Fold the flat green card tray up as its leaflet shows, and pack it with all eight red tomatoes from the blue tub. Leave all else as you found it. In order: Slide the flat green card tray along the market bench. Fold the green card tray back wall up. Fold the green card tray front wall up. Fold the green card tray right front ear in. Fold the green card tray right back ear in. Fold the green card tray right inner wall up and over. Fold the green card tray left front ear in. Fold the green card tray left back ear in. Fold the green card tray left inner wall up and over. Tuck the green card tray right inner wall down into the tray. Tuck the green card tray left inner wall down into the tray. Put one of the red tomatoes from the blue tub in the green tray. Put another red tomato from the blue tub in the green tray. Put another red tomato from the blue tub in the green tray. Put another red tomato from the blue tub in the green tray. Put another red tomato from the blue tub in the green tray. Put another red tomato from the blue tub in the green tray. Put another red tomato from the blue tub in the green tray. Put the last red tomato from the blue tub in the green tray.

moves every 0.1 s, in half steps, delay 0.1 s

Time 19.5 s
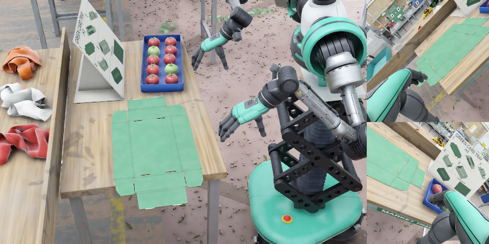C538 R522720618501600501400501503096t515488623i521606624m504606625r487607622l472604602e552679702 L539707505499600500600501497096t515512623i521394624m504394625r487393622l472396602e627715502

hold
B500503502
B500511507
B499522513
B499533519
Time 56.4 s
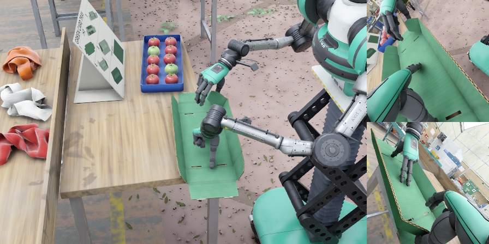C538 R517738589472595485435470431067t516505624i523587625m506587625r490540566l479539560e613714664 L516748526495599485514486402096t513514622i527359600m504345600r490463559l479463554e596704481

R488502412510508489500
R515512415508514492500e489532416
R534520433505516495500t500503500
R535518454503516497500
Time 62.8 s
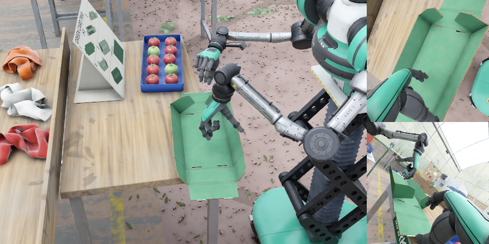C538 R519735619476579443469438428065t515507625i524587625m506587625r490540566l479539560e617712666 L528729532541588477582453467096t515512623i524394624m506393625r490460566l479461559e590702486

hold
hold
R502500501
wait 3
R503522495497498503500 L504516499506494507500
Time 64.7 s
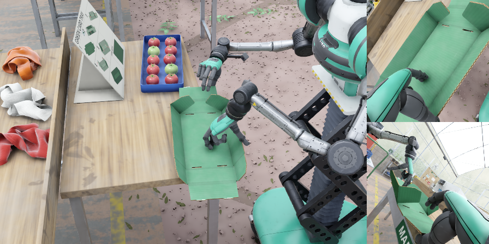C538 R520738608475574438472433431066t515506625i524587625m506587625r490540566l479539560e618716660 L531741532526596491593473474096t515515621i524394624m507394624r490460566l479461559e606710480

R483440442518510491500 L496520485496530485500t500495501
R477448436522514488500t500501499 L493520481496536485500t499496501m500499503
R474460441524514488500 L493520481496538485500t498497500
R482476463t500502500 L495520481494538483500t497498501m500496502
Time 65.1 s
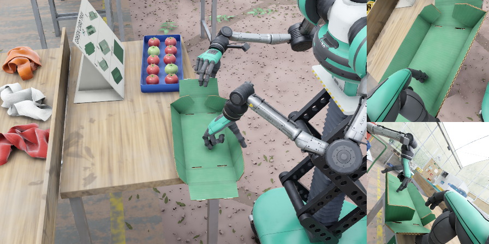C538 R517726598476583449464444425067t515505624i524587625m506587625r490540566l479539560e613713665 L530741530526596486587471460096t517511623i524394624m506397625r490460566l479461559e604708479

R492490486506504498500 L495520481494540483500m500495501
R497500497500502500500t501504500 L495520481494540483500t496498501m500493501
Rt501504500 L495520481494536485500m500492500
L498520484495524487500m501492500
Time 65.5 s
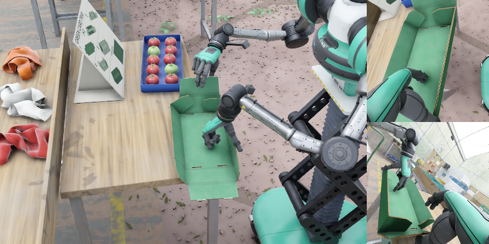C538 R516723594476587456460450423067t515505624i524587625m506587625r490540566l479539560e609711666 L528740527524594477571466439096t517512623i524394624m506398626r490460566l479461559e600705478

Lt496498500m501491499
Rt500503501 Lt496499500m501490499
hold
Lm501490500
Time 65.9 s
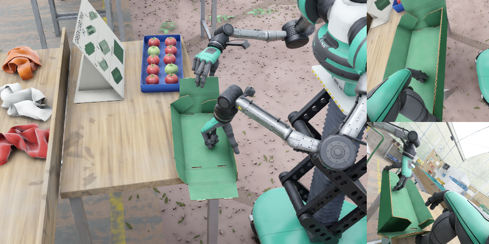C538 R516723594476587456460450423066t515506624i524587625m506587625r490540566l479539560e609711666 L527740526523594474565465432096t516511623i524394624m506396626r490460566l479461559e599703478

Rt500504500 Lt496499500m501489500
R484498488505504495500t501497500i500506500m500506500
R465492468514512490500t501489500i500512500m500512500 Lm501488499
R446486452523520484500t501482499i500515500m500516500
R436482444528526480500t501482496i499512499m500513500 Lm501488498
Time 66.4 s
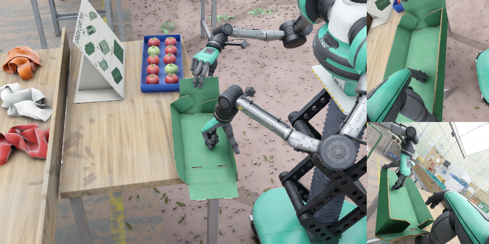C538 R513722591478589461455455423078t515501625i524594626m506593625r490540566l479539560e604711666 L527740526523594474565465432096t515512623i524394624m506396626r490460566l479461559e599703477

R432488443531528477500t500487496 Lm501487498
R434498445534526473500t500494497
R439510450537524468500t501498499
R443518455538522463500t501501500 Lt497499500m501486498
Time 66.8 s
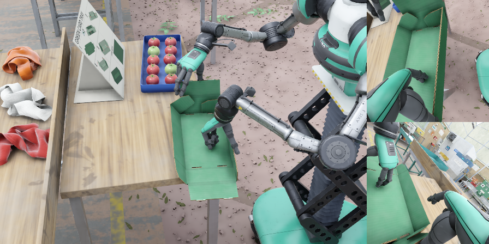C538 R501721581488598485437481425096t515481620i523605625m506606625r490540566l479539560e582708655 L527740526523594474565465432096t515512623i524394624m506396626r490460566l479461559e599703477

R451524461537518461500t500503501
R462530464537512461500t500505502
R471536468537508459500t502506503 Lm500485497
R476540471537506459500t502506503 Lt497500500
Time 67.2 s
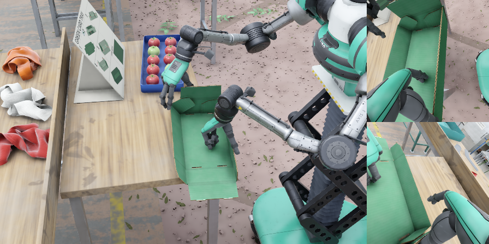C538 R492725574515598513428520434096t515482620i523605625m506606625r490540566l479539560e562699636 L527740526523594474565465432096t515512623i524394624m507396626r490460566l479461559e599703477

R492532477527504470500t502506502 Lm500484497
R517520485512502489500
R537510490499502502500t501504501 Lt498499500
R548508494493500506500t503504501i501501500e525540541 Lm500484497
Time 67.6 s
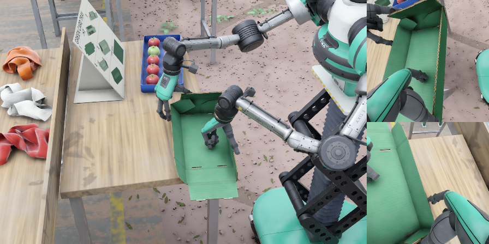C538 R492730571535589531432546443096t514487622i523605625m506606625r490540566l479539560e555690622 L527740526524594474564465432096t514513623i524394624m507395625r490460566l479461559e599703477

R544510487487500514500t504504501e533544549 Lt498498500m500483497
R531518477476500527500t506504501e547554552
R520520474466498538500i502500500 Lt498497501
R514514484463496541500t507502501 Lt499497501m500483497
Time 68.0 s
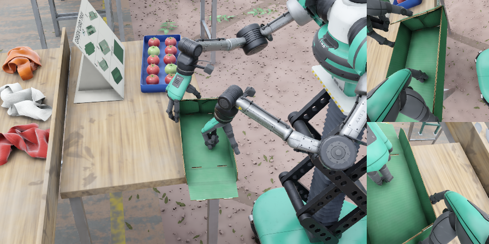C538 R500731568524594522428533439096t513489623i523607624m506606625r490540566l479539560e561699631 L527740526524594474564465432096t514514622i524394624m507395625r490460566l479461559e599704477

R509506494463494541500i502499501 Lt498496501m500482497
R506500500463492541500t505502500 Lt499498501
R507496504461488541500i501497501 Lt497498500
R506494507461486541500 Lt497499500
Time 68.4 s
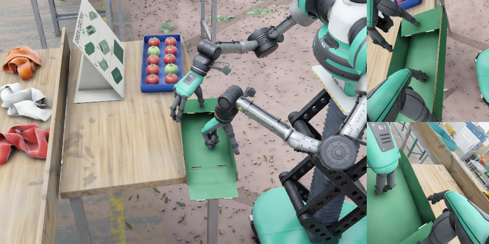C538 R502732565496600498426496433096t517488623i524606624m506606625r490540566l479539560e574708643 L527740525523594474565465432096t514511623i524394624m507394625r490460566l479461559e599704477

R520498507465474532500i499502499 Lt499500500
R546510502476454519500i499503499
R554524500496458501500t500501500
R541540500521484484500 Lm500482496
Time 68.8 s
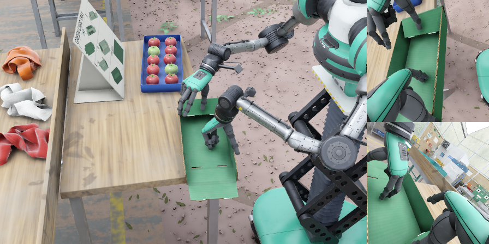C538 R507730564479594472444466424095t519494623i524603625m506606625r490540566l479539560e585709656 L528740525523594474565465432096t514511623i524394624m507394625r490460566l479461559e599704477

R522548498536508472500t500497500 Lt499500500
R506548498541520469500
R497542503540520471500 Lm499482496
R497536505533516475500t499497499 Lt499499500m499482496
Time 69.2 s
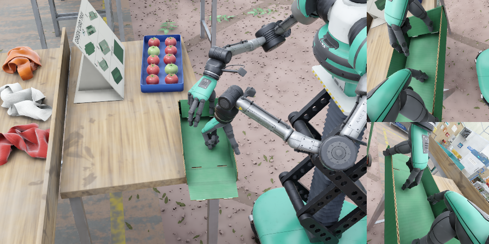C538 R513739565495600493442491419095t519495624i524605624m506606625r490540566l479539560e580708653 L528740525523594474565465432096t515512623i524394624m507394625r490460566l479461559e599704477

R498534507526510479500
R498532509522506482500t498498499 Lm499481496
R500526508517502485500
Lt498499500
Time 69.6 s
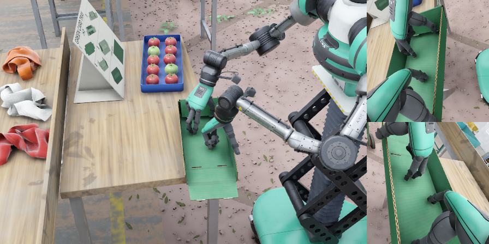C538 R514744566509599512435515425096t519495623i524605624m507607624r490540566l479539560e573707645 L528740525523594474564465432096t515512623i524394624m506394625r490460566l479461559e599703477

Rm499498502 Lt499500499
Rt498498500m499497503
Rt498498500 Lt498500499
Lt496499500
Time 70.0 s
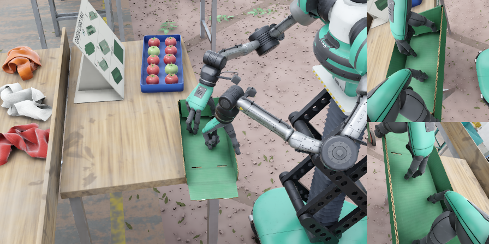C538 R514744566510599514435517426096t518495623i524605624m507608623r490540566l479539560e573707645 L528740525523594474565465432096t515512622i524394624m506393625r490460566l479461559e599704477

Rt497498500m499497504 Lt498499500
Rm499496504 Lt498498501m500483497
R498530509t497498499 Lt498497501
Lt498496501
Lt497495500
Rt497499500 Lm501484496
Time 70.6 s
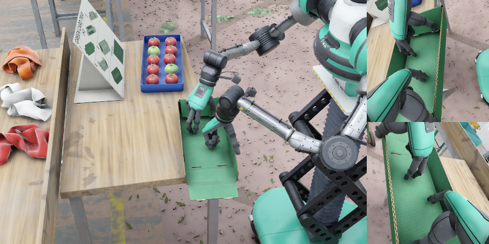C538 R514743566509599513435516425096t518494623i524605624m507607625r490540566l479539560e573707645 L528740525523594474565465432096t514511623i524394624m506393625r490460566l479461559e599704477

Rm498496503 Lt497496500
Rt496499500 Lt498498500
Rm498496502 Lm501485497
hold
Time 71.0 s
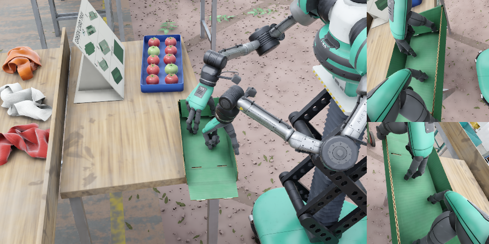C538 R514743566509599513435516425096t517494624i524605624m506607626r490540566l479539560e573707645 L528740525523594474565465432096t513508622i524394624m506392625r490460566l479461559e599704477

hold
Rt496499499m499495502 Lt499499500
Lt499499500
Lm501486497
Lt499499500
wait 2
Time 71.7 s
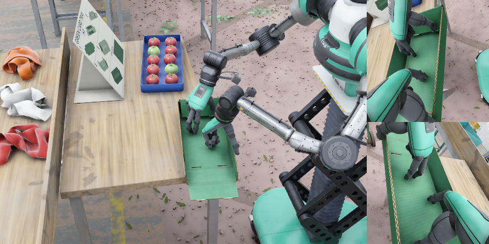C538 R514744566510599513435516425096t516494623i524605624m506607625r490540566l479539560e573707645 L528740525523594474565465432096t514508622i524394624m506393625r490460566l479461559e599704477

Lt499499500
Rt496499500
Rm498495503 Lt500499500
hold
Rm498494503
Lm500486497
hold
Rt498499500 Lm500487498
hold
Rt498499499
Rt498498499
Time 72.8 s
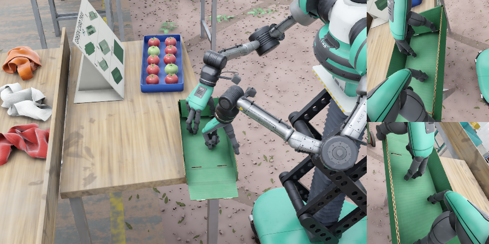C538 R514744566510599513435516425096t515494623i524605624m506607625r490540566l479539560e573707645 L528740525523594474565465432096t515508622i524394624m506393625r490460566l479461559e599704477

Rt498499499 Lt500500501m501487498
hold
Rm499494502
Rt499499500 Lt500498500
hold
Lt500499500
hold
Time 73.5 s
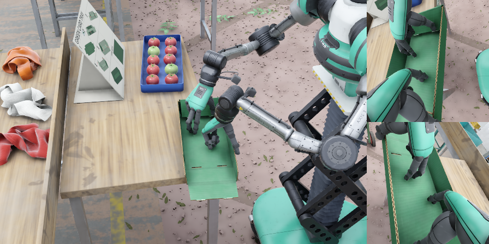C538 R514744566510599513436516425096t516494623i524605624m507607625r490540566l479539560e573707645 L528740525523594474565465432096t516509623i524394624m507393625r490460566l479461559e599704477

Rm498494503
Lm500488499
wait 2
Lt499499500
L499520498t499492503i500506501m500495499
Rm498493503 L506500498t499493502i500512501m500506500
L514472496i500515501m500512500
L507436496t499499500i500512500
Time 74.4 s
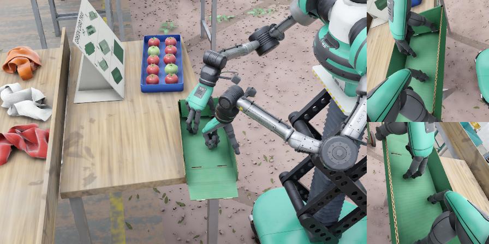C538 R514744566510599513436516425096t516494623i524605624m506606625r490540566l479539560e573707645 L529740525524593474564464432094t516506624i524401625m506393625r490460566l479461559e599704477

L498410492499500498500i500506500m500512500
Rm498495503 L499418480510496514500t500493501i500503500m500502500
L508440461523492533500t501473500i499510500m500509499r500500498l500499498
Rm497495503 L520472449532490543500t500497500i500501500m500504500r500500501l500500501
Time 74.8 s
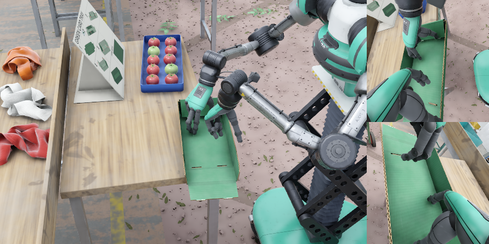C538 R514744566510599513436516425096t516494623i524605624m507605625r490540566l479539560e573707645 L530724523522594476566467432077t515503625i524412625m506408625r490460566l479461559e598700474

Rm497496503 L525494446535488547500t500502499m500504500r500500501l500500501
L526510450535488547500t499506499
L525514452532488545500i500498500
L514532459527490539500
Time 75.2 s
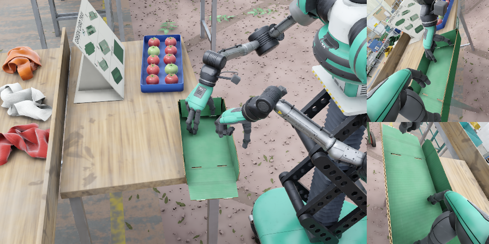C538 R514743566510599513436516425096t516494623i524605624m506605626r490540566l479539560e573707645 L534721513490599499576507435066t515495625i524414625m506413625r490460566l479461560e626701461

Rm498497502 L504556466521492532500
L492576477513496519500
L484584488
L466564494
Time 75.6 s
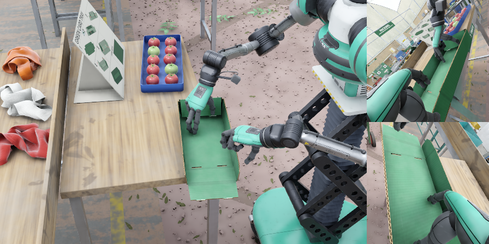C538 R514743566510599513436516425096t516494623i524605624m506606626r490540566l479539560e573707645 L536730506467594513574534442066t515494624i523413625m506413625r490460566l479461560e647701462

L445534496
Rt499499500 L432512501498498499500
Rm497497502 L427508513497498495500
L429508537494500491500t500499500
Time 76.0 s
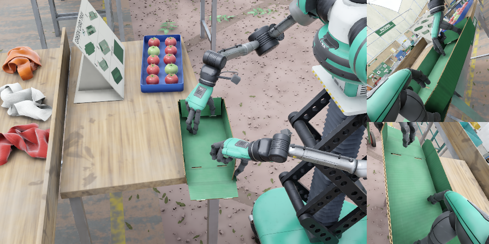C538 R514743566510599513436516425096t516494623i524605624m506606625r490540566l479539560e573707645 L526739505467594513574534442066t515494624i523413625m506413625r490460566l479461560e640706465

Rm497498502 L436508558491500490500
L460506577489496488500t500498500
L485504586491492490500
L507504577494488493500t500497500
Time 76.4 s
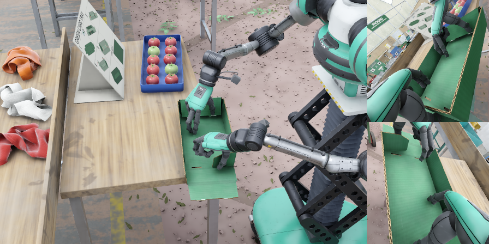C538 R514744566510599513436516425096t516494624i524605624m506605625r490540566l479539560e573707645 L515740516474596507577525441067t515495624i523413625m506413625r490460566l479461560e624711472

L519504559497484495500t501498500
Rm497499502 L517504533497488497500
Rt499498499 L507504513
L496498491
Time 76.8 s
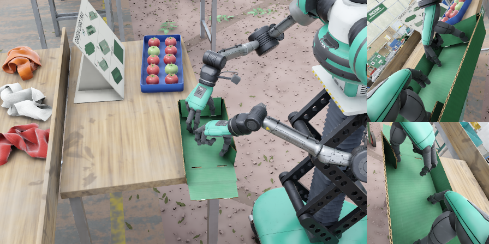C538 R514744566510599513436516425096t516494624i524605624m506606625r490540566l479539560e573707645 L518741528478597502583520448064t515493624i523413625m506413625r490460566l479461560e623715480

L491492473501500498500
L484478446502500493500
Rt500498500 L477468419501500489500
L465458404500498484500t500501500
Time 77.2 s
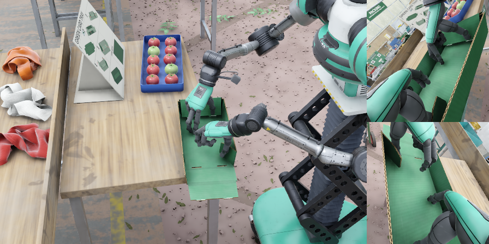C538 R514744566510599513436516425096t516494623i524605624m506606625r490540566l479539560e573707645 L517739523479598502583519448064t515492624i523413625m506413625r490460566l479461560e622713477

L453456399496494478500
L435456399492490471500
Rm497499502 L419458403489484464500
L419482428489484466500
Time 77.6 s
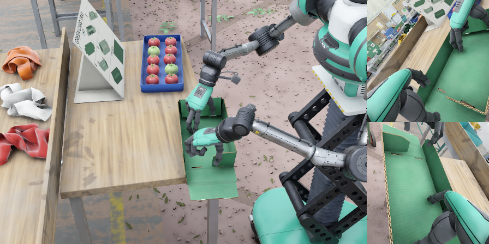C538 R514744566510599513436516425096t516494624i524605624m506606625r490540566l479539560e573707645 L510729502494600500587505451065t515493624i523413625m506413625r490460566l479461560e610705470

L431518456488486470500
Rm497500502 L462558481491492480500
L495580497
Rt499499500 L530570503
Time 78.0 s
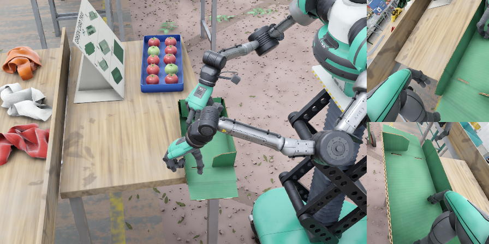C538 R514744566510599513436516425096t516493624i524605624m506606625r490540566l479539560e573707645 L498731491516599494590483460065t515493624i523413625m506413625r490460566l479461560e592696475

L550538503
Rt499499499 L560514509502500506500
L564510523504500507500
L559510543505500513500
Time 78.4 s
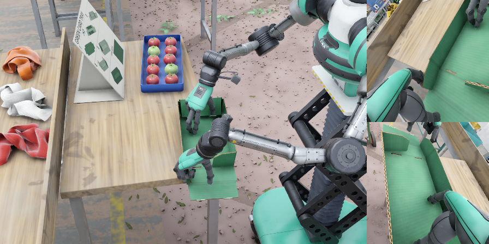C538 R514744566510599513436516425096t516494624i524605624m506606625r490540566l479539560e573707645 L507740491514599494590484460065t515493624i523412625m506413625r490460566l479461560e602702472

Rt499500500m497501502 L550512564509500518500
L526512578512500522500i501501500
L499510583512500522500
L475508572508502514500
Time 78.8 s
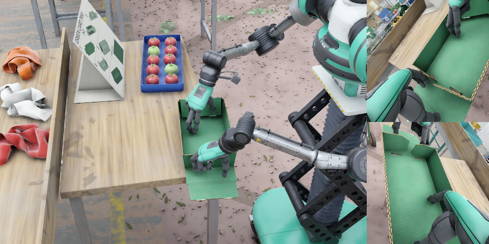C538 R514744566510599513436516425096t516494623i524605624m506606625r490540566l479539560e573707645 L517742503501600499592499460065t515493624i523413625m506413625r490460566l479461560e617707470

Rt499499500 L465508555504502507500
L469506531
L483506513
L498500484503506503500m501499500
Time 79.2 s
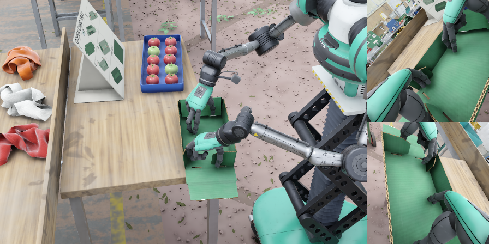C538 R514743566510599513436516425096t516494623i524605624m506606625r490540566l479539560e573707645 L512743515494600503591507460065t515493624i524413625m506413625r490460566l479461560e614711476

L507492457506518507500e526490473
L512486427507528511500
L518480409510536514500
L524480401515540519500
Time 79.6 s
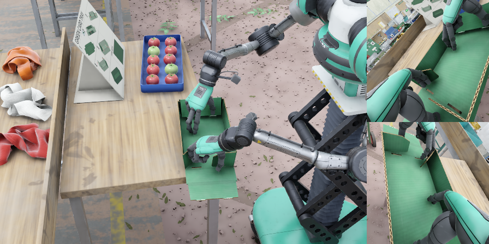C538 R514743566510599513436516425096t516494623i524605624m506606625r490540566l479539560e573707645 L514741507489599507586513450065t515493624i524413625m507413625r490460566l479461560e618709471

L531480403523542523500
L538486416529538525500e537498490
L542490429534534528500
L543498441539530529500
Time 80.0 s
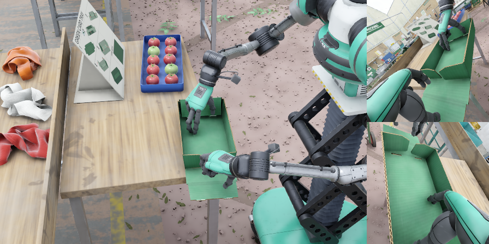C538 R514743566510599513436516425096t516494623i524605624m506606625r490540566l479539560e573707645 L520736488477594525565534432065t515493624i524413625m507413625r490460566l479461560e627704463

L540500448536528528500
Rm498500502 L526502466526520520500
L509502487
L498502501504504499500
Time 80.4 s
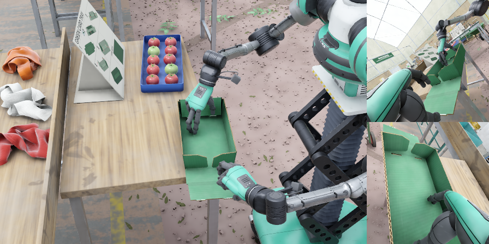C538 R514743566510599513436516425096t516494623i524605624m506606625r490540566l479539560e573707645 L529734478466579550543561433065t515493624i524413625m507413625r490460566l479461560e628707466

hold
hold
hold
hold
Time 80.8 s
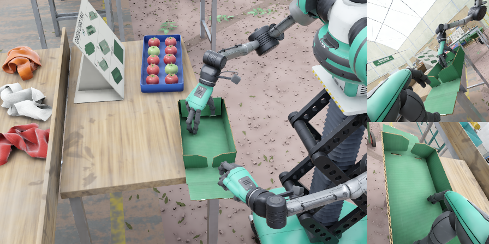C538 R514743566510599513436516425096t516494623i524605624m507606625r490540566l479539560e573707645 L529734478467579552542562434065t515493624i524413625m507413625r490460566l479461560e628707467

L494504502
L492504500
Rm497501501 L490504501
L492504500
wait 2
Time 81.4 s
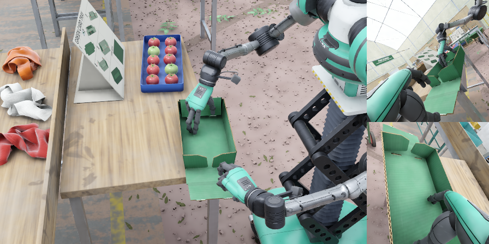C538 R514744566510599513436516425096t516494623i524605624m507606625r490540566l479539560e573707645 L529735479467579552542562434065t515493624i524413625m507413625r490460566l479461560e627707467

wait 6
Rm497500503
hold
hold
hold
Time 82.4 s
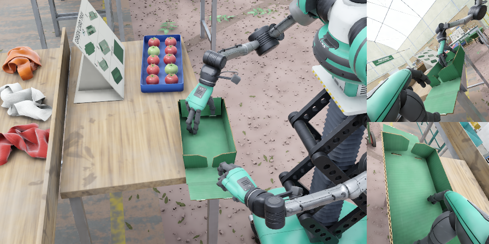C538 R514743566510599513436516425096t516494623i524605624m506606625r490540566l479539560e573707645 L529735479467579552542562434065t515493624i524413625m507413625r490460566l479461560e627707467

hold
hold
hold
Rm497501501
hold
hold
hold
hold
hold
Rm496501502
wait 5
Rt500499500
hold
Rm497501502
hold
hold
hold
Rm497501501
hold
hold
hold
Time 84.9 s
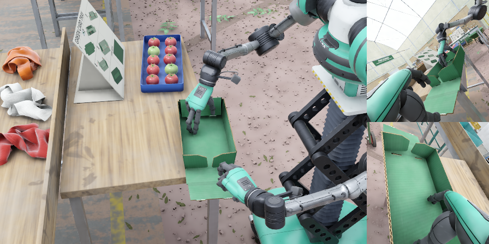C538 R514744566510599513436516425096t516494624i524605624m506607625r490540566l479539560e573707645 L529735478467579552542562434065t515493624i524413625m507413625r490460566l479461560e627707467

hold
hold
hold
Rm497501502
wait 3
L495524503505502503500
Rm498501503 L492546510508504506500
L490560519510504506500
Rt500498499 L490560525509504504500
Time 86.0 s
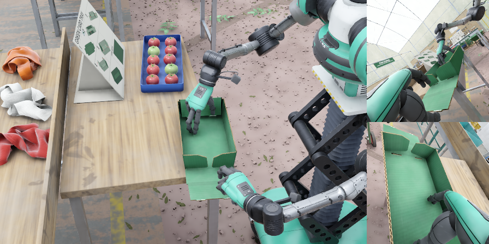C538 R514743566510599513436516425096t516494624i524605624m506606625r490540566l479539560e573707645 L528741480466576556539565435065t515493624i524413625m507413625r490460566l479461560e625708469

L489550536505502503500
Rt500499500 L486532541
Rm497501501 L489500528
L493470512
